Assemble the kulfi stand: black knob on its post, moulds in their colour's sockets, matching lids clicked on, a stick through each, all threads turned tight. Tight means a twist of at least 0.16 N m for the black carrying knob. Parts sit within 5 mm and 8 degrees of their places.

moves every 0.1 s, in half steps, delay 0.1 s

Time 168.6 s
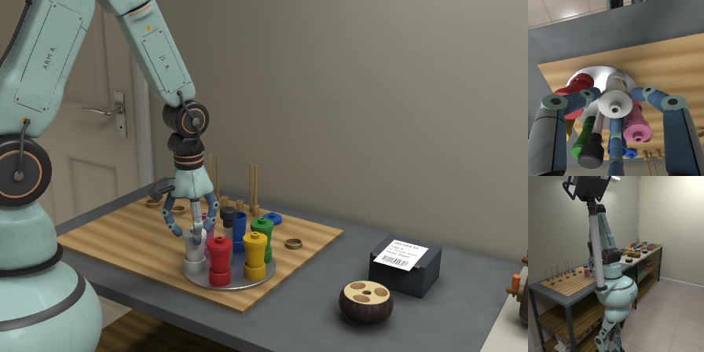C520 R464642553502600501471500596053t500466646i528517646m469518646e426502530

R500478500t500498501i503501501m499500501
R499454503498498501500t500493501i506503501m494503501
R505428511498494501500i506503500
R513414525500492500500
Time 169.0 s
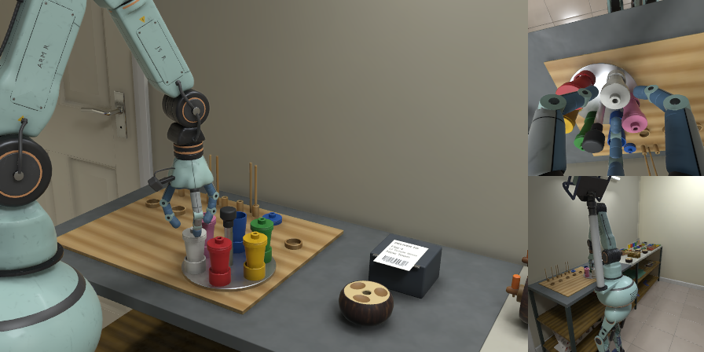C520 R464632555502600500469500595064t500460647i534520647m465520647e419499526

R530428547500490500500
R544454569499490503500
R553486583499490503500
R555514586500490500500
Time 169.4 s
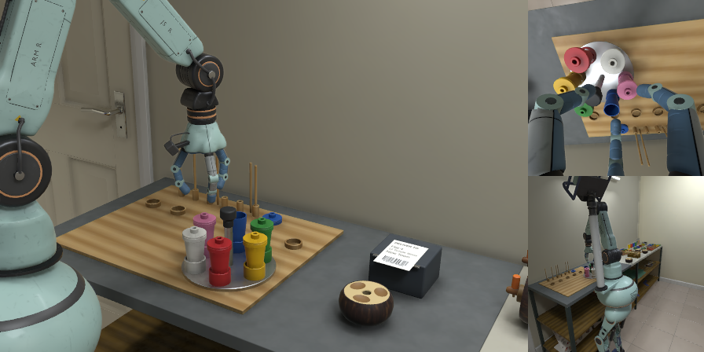C520 R473621568501600500462500593068t500458647i536521646m464521647e420500529

R555530586500492500500
R552538585500492500500
R550544582502490499500
R552546581502490499500
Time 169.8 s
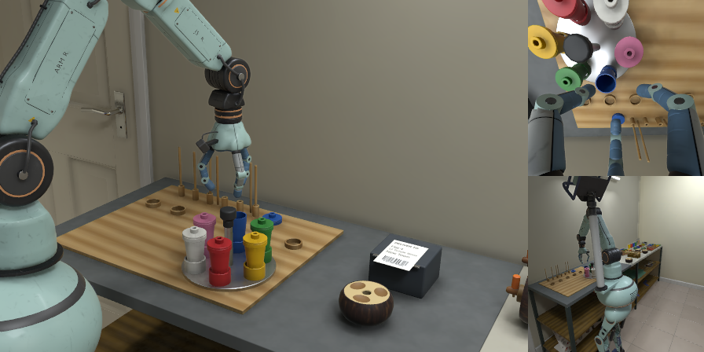C520 R483628584501600499457501590068t500458647i536521646m464521647e430508539

R552546581502490499500
R552548581502490499500
R551548579503490501500
R550550577503490501500
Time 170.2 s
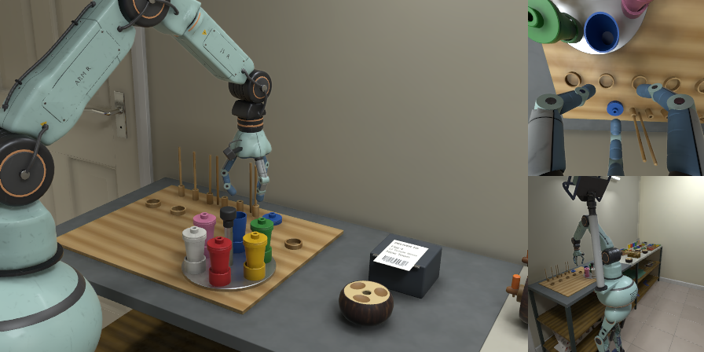C520 R496639604500600499449501586068t500458647i536521646m464521647e444526555

R549554576502492499500
R545554571502492499500
R536548553502492499500
R525538532502494499500
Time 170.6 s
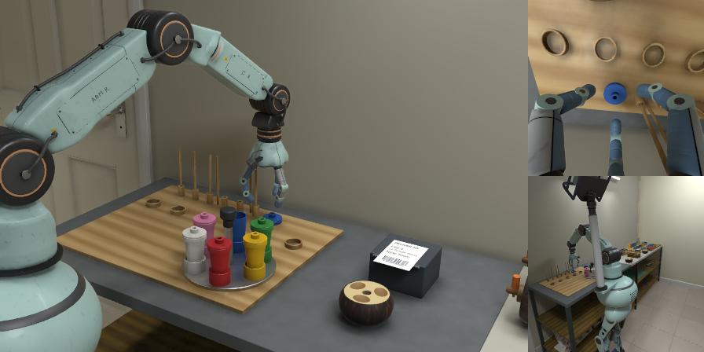C520 R506650619499600499444500583068t500458647i536521646m464521647e452545564

R511522514
hold
hold
hold
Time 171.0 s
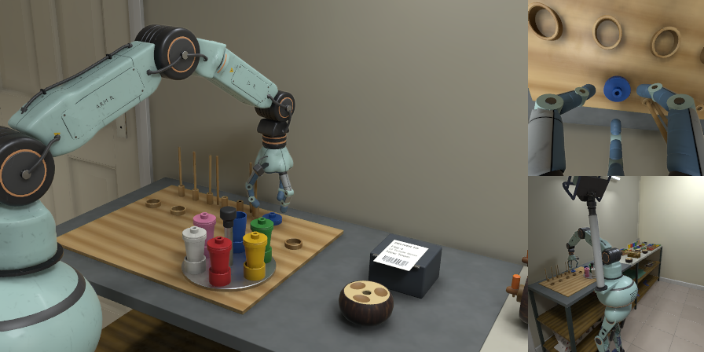C520 R507653620500600500443500582068t500458647i536521646m464521647e453549566

R501518497
R501534497
R499538498
R500532500
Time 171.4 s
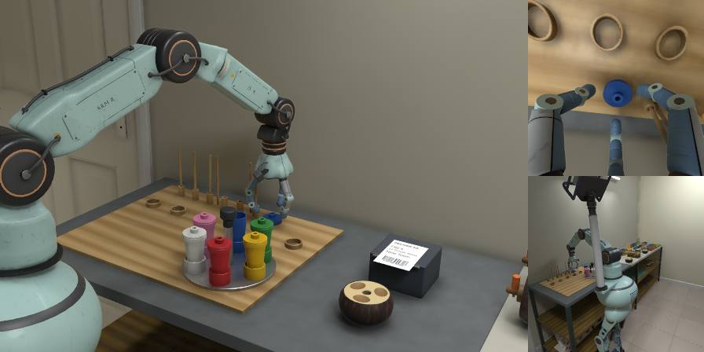C520 R507658620500600500443500582068t500458647i536521646m464521647e454550566

R500524500
R500518500t500506500i495497500m506497500
R500508500t500512500i490494500m511494500
R500504500t500513500i490494500m511494500
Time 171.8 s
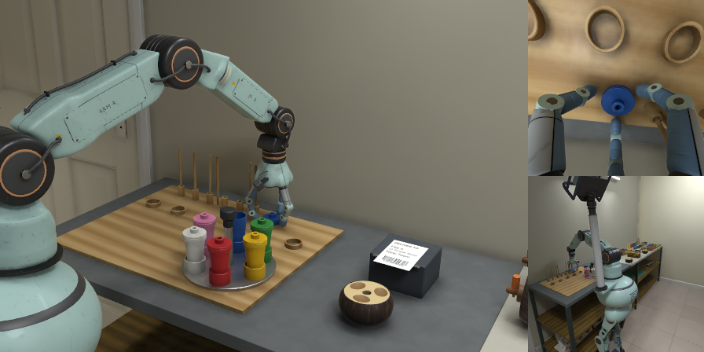C520 R507663620500600500443500582057t500464647i532519646m468518647e454554567

Rt500506500i490494500m506497500
Rt500503500i499500500m501499500
Rt500506498i494497498m508496497
Rt500511496i488493495m515492494
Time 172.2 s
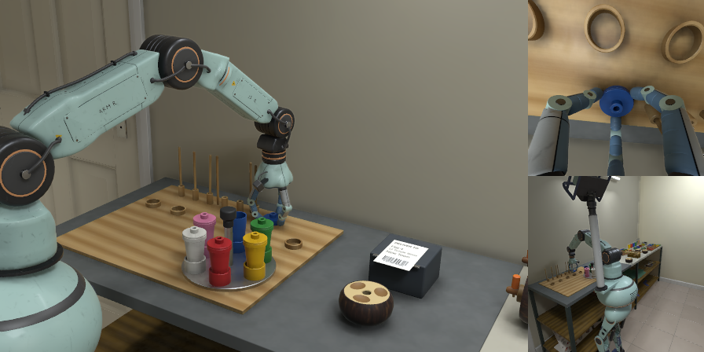C520 R507663620500600500443500582047t500470647i528516647m472516647e455554567

Rt500514495i483490493m519490492
Rt500513495m518490493
R500496500m517490493
R500478500500494500500
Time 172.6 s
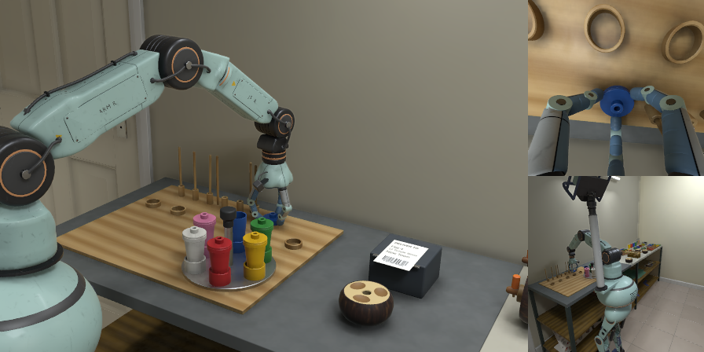C520 R507663620500600500443500582045t500471646i527516646m474515646e455554567

R499452498497488499500
R496426493496478500500
R492408488494470502500
R485402474494466502500
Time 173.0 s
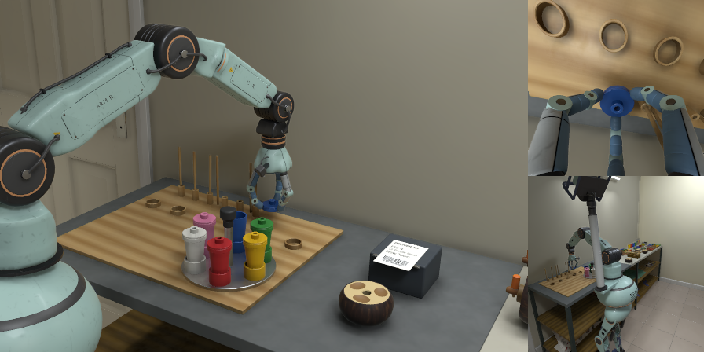C520 R506648619500600497431502572045t500472646i527516646m474515646e452545565

R477412460495466503500
R466438439493466504500
R458466420493466504500
R453484411493466504500
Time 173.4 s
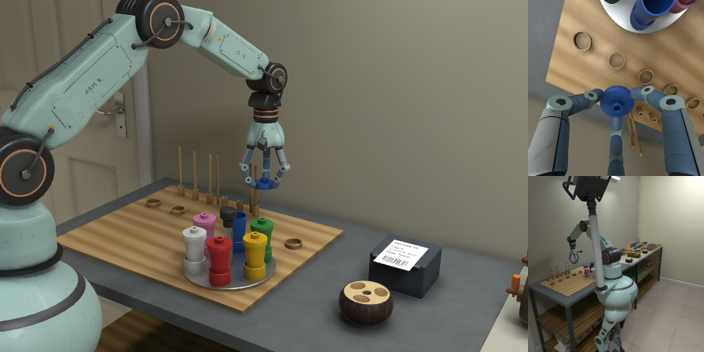C520 R499634606499600493414502552045t500472646i527516646m474515646e445528557

R451494408493466504500
R452498410493466504500
R455502415493468504500
R463506431493474504500
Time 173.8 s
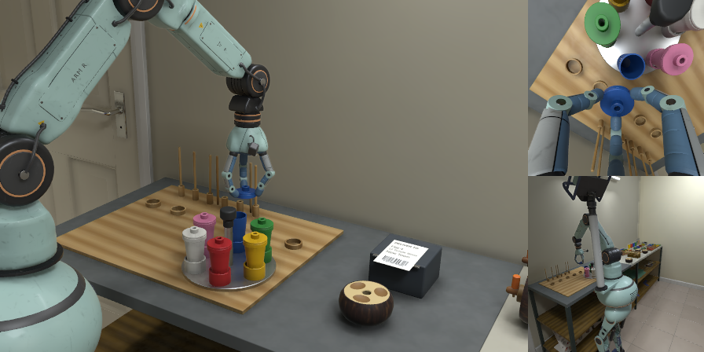C520 R488633586498599489404501528045t500472646i527516646m474515646e438516547

R475508454495482503500
R488504477497490502500
R497502492
hold
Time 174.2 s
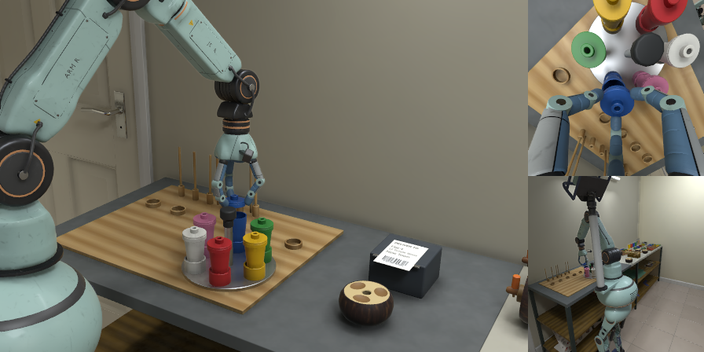C520 R485634580498599487402500519045t500472646i527516646m474515646e436514545

hold
R506512498
R511524495503500501500i483492493m517491493
R509524496
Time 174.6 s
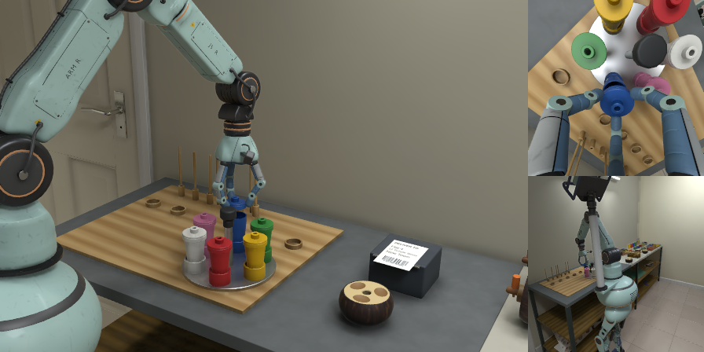C520 R486636579497599487402500519045t500472646i527516646m474515646e438515545

R502516499
R498510501
hold
R500502496
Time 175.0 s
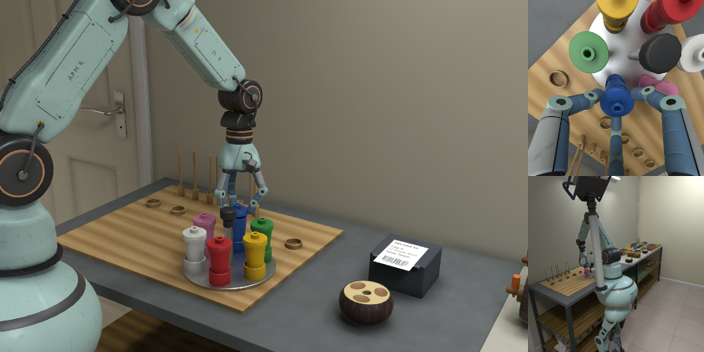C520 R486639579497599488402500519044t500472646i527516646m474516646e439516546

R499502491
R501504494
R502506499
R500508500507500500500
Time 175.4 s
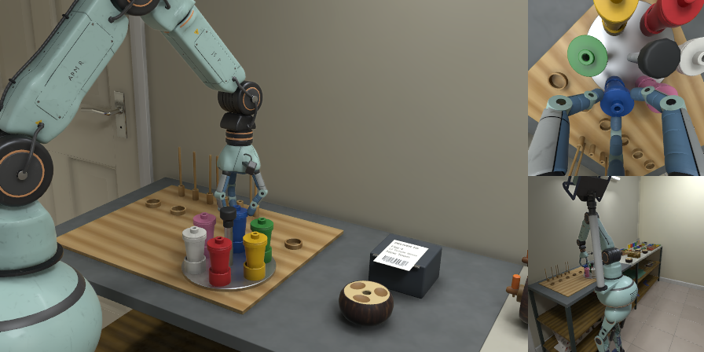C520 R486640578497599488402500519044t500472646i527516646m474516646e439516546

R500506500513500499500
R499506498518500498500
R501506497518500498500
R501502497
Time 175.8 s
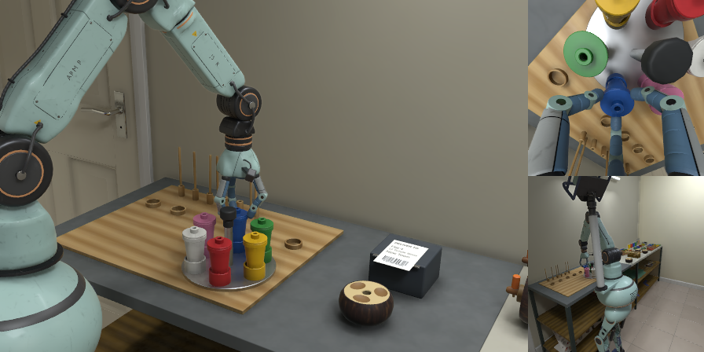C520 R486641578498600499402498519044t500472646i527516646m474516646e439514543

hold
hold
R500504500t500515494i479489491m521489491
R500506500t500524489i469483482m531483482
R500508500t500527487i465481479m535481479
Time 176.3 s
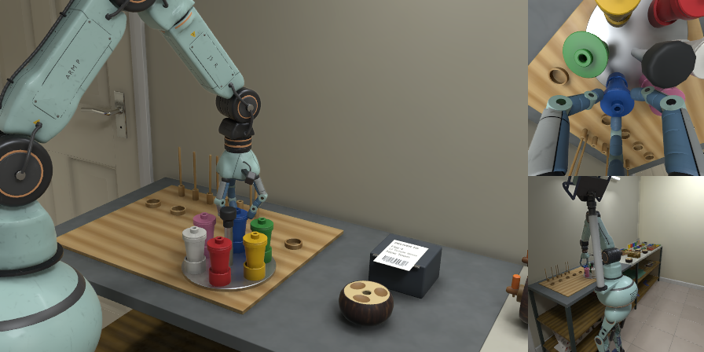C520 R486641578498600500402498519044t500472646i527516646m474516646e439514542

R500514500
R500518500
R500520500i466481480
Rt500527487i466480480m534480479
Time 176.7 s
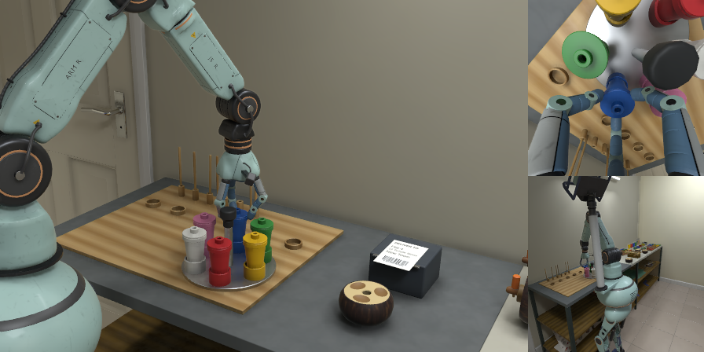C520 R486642578499600501402498519043t500473646i527516645m474516646e440515543

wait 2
R500512500
R500506500
R500504500
R500504500t500520491i474484487m527484486
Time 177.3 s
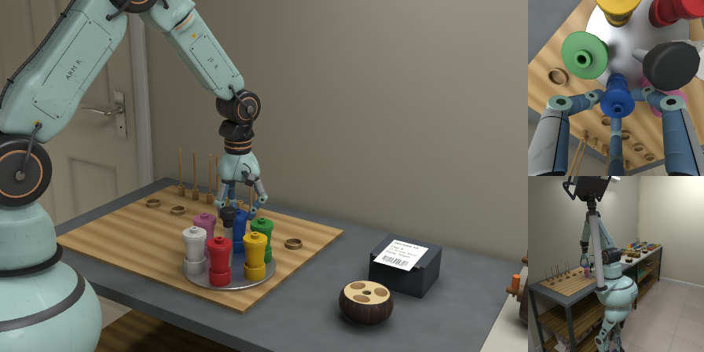C520 R486642578498600501402498519043t500473646i527516645m474515646e439514542

Rt500507498i490494497m510494497
Rt500499500i501500500m499500500
Rt500497500i502502500m498502500
Rt500496500i504502500m496502500
Rt500492500i505503500m495503500
hold
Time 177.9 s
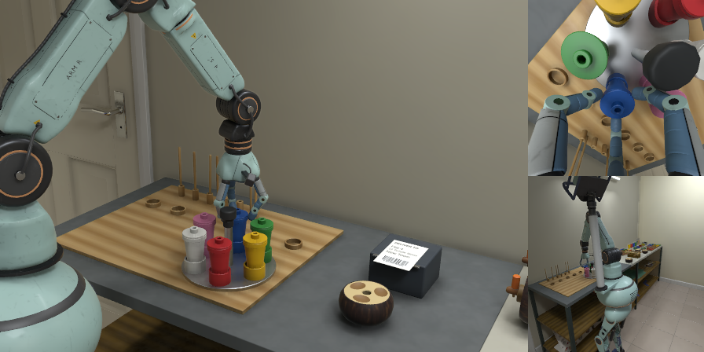C520 R486642578498600500402498519052t500468646i530518646m470517646e440515543

Ri501501500m498501500
R500498500t500499501i500500501
R500490500
R498480501t500505500i496497500m505497500
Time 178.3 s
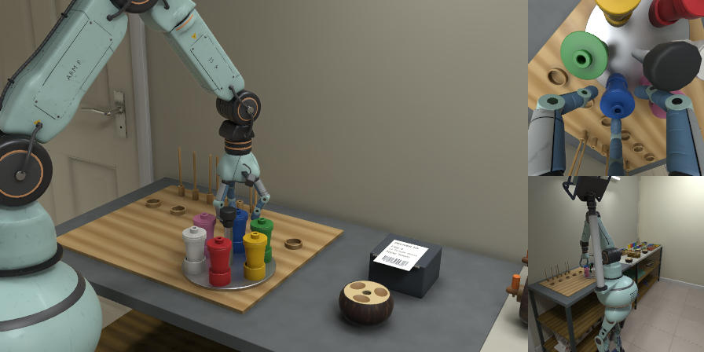C520 R486642578498600500402498519060t500462646i533519646m467519646e440515543

R496478505t500512500i490494500m510494500
R493482512t500512500i490494500m510494500
R492486517t500512500i490494500m510494500
R491490520500502500500t500505500i491495500m508495500
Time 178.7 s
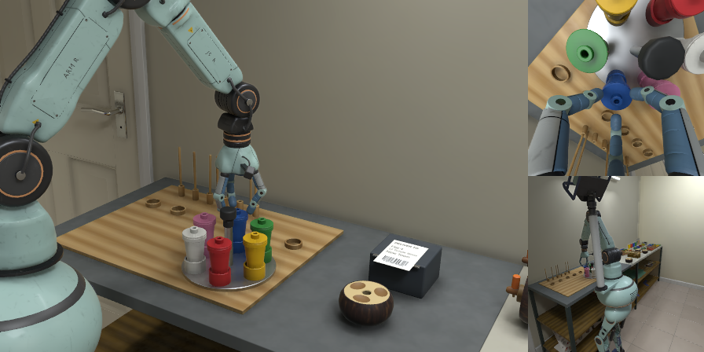C520 R486638579499600500402498519041t500473647i525515647m475514646e437513542

R490492521t500505500i496497500m504498500
R487492525t500501500i499499500m501500500
R482490538t500508497i491495496m508495496
R474488552t500501500i499499500m501499500
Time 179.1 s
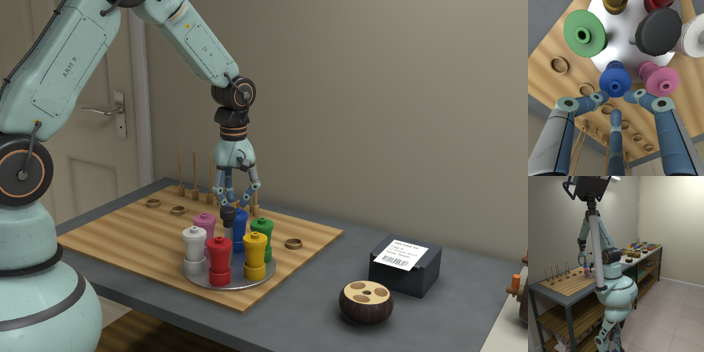C520 R483636584499600500402499520026t500479647i519511647m482511646e436512543

R464484570t500507497i491495496m508495496
R458480586t500498501i502501501m497502501
R452480592500502500500m498501502
R454482591
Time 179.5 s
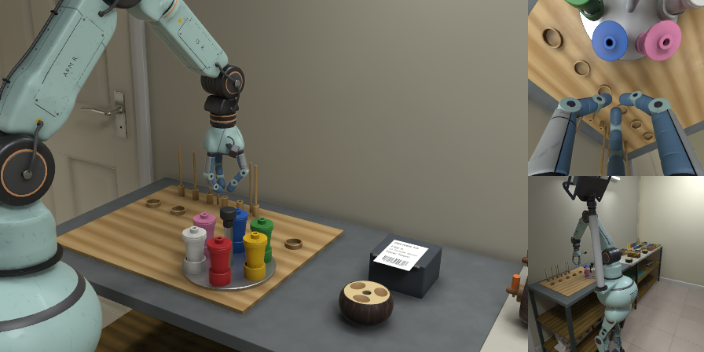C520 R476632599499600500402499520014t500485645i512507644m487507644e432513549

R453482594i502501501
R453484594i501501501
R453484594
R455482593
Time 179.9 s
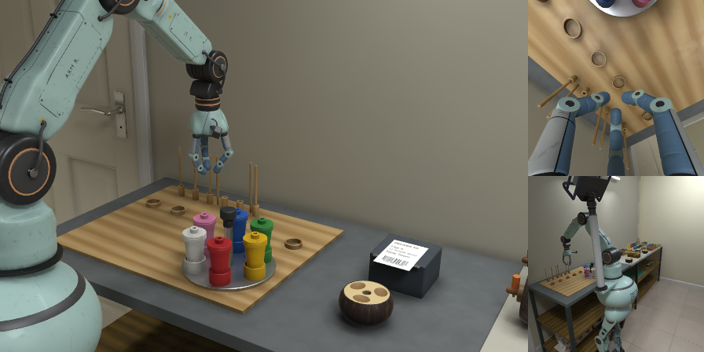C520 R465628622499600500402500521022t500481646i516509646m484509647e426519560

R455482593502502499500
R455484593
R453486594
R453488594501500502500
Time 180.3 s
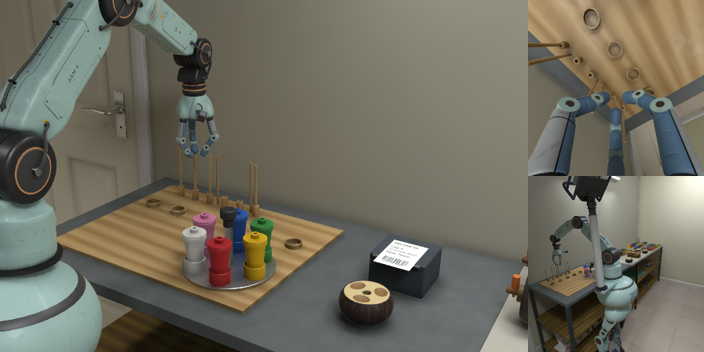C520 R456625640500600500402500522022t500481646i517510647m484509647e423525568

R455492593
R457496589
R463504569502502499500
R474508545
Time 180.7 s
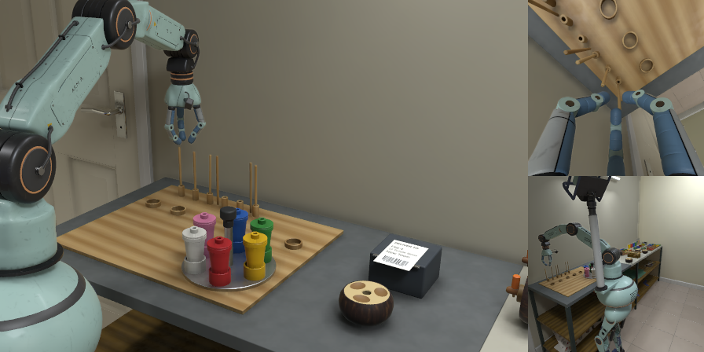C520 R447623661500600499402500522022t500481646i517510647m484509647e420538580

R488506522
hold
hold
hold
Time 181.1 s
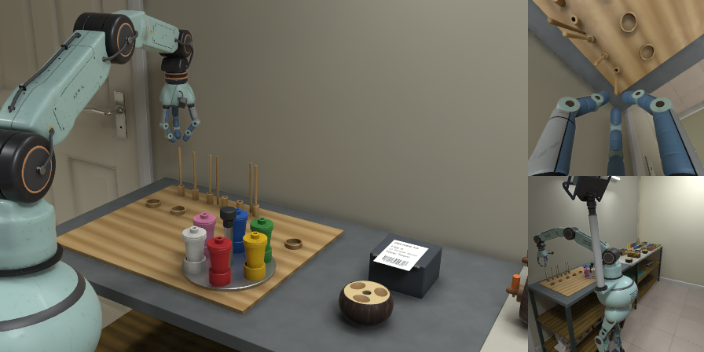C520 R443624667500600500403500523022t500481646i517510647m484509647e419545584

R500520500
R499538498
R500540500
R500532500t500504500i496497500m505497500
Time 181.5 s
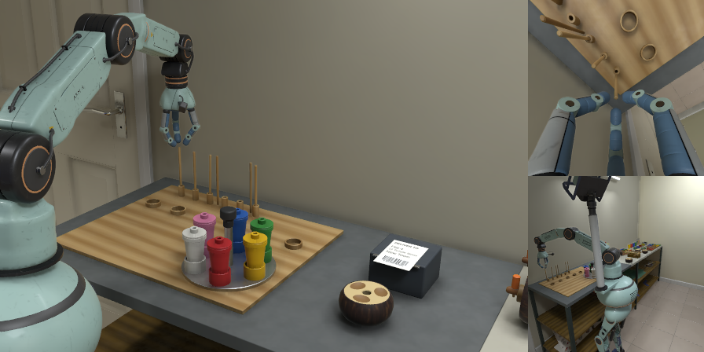C520 R443628667500600500403500523022t500481646i517510647m484509647e419546585

R500528500
R500520500t500504501i495497500m505497500
R500510500t500504501i495497500m505497500
Rt500505500i495498500m505497500
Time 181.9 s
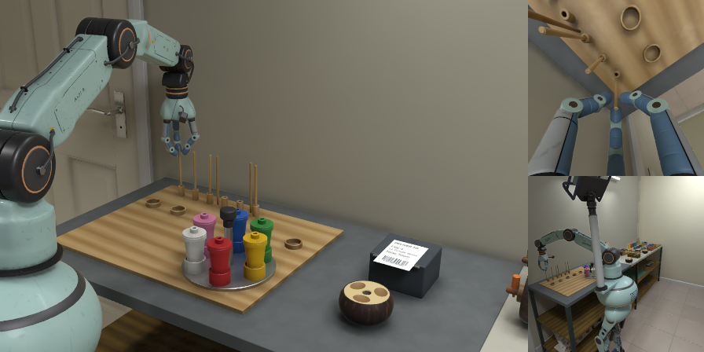C520 R443634667500600500403500523012t500486647i512507647m489506647e419548586

Rt500506500i495497500m505497500
Rt500506500i495497500m505497500
Rt500502499i497498498m503498498
Rt500504497i493496495m507496495
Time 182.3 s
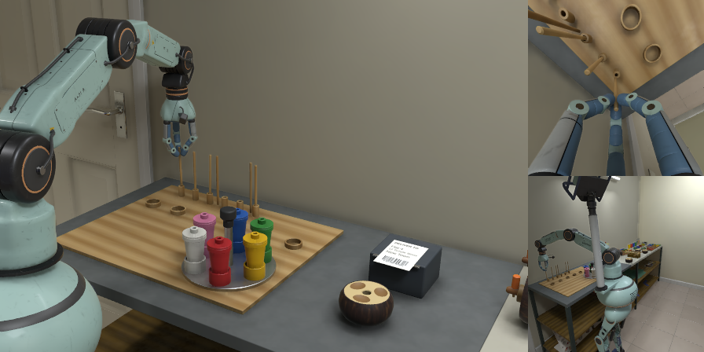C520 R443634667500600500403500523003t500490648i509505648m492505648e419547586

R500498500
R500478500i494497496
R501454497
R507438477
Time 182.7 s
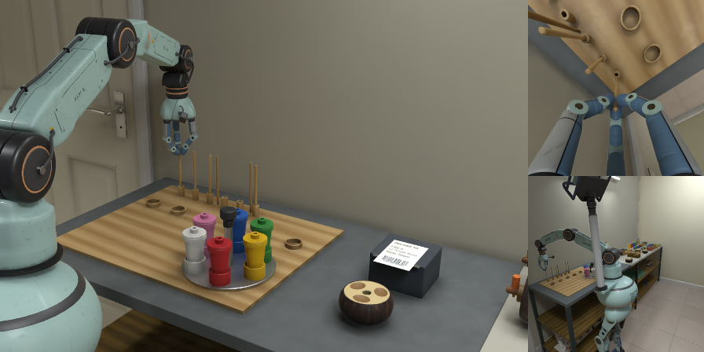C520 R443631667500600500403500523003t500490647i508505646m493504647e419545585

R513432454498502501500
R520440430
R525458413500504500500
R528468403
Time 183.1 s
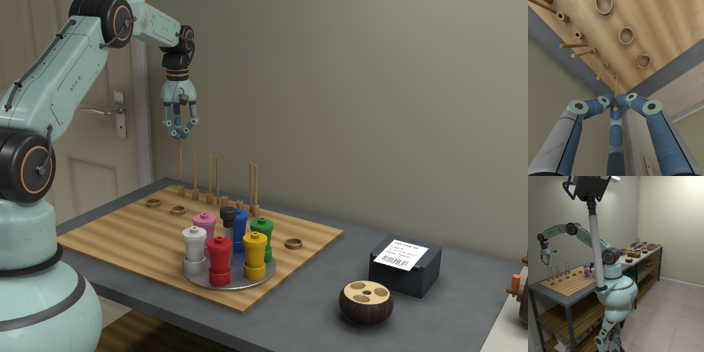C520 R446618655500600500403500524003t500490647i508505646m493504647e419528573

R530472402498502501500
R528476403498502501500
R528480403497504499500
R529480401497504499500
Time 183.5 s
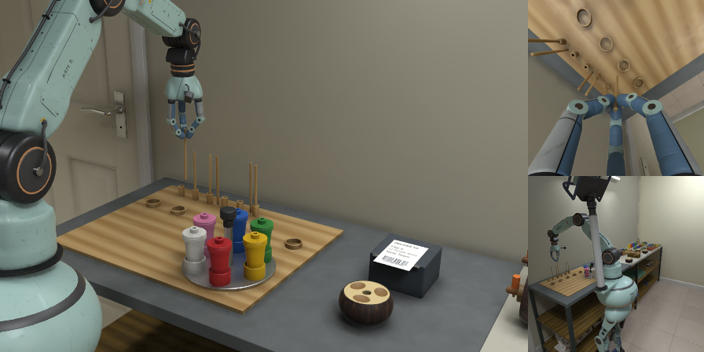C520 R452612634500600501404500526003t500490647i508505646m493504647e419514558

R527478402
R527478402500504500500
R528480403
R528480403497502499500t500505497i495497497m505497497
